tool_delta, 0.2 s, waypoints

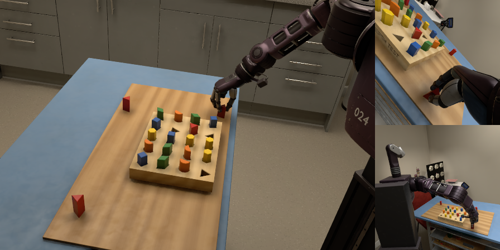R 162 633 1006, 0 100 0, -100 0 -4, 10, tips 13 25 105, 21 47 107, 5 50 106, -8 34 55, -18 33 50. Base. Camera 675, 5 58 82, 100 -8 0

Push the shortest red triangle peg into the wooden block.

R500500479501500498490t501510497i498496498m500496498r500500497l500500498 B500501500
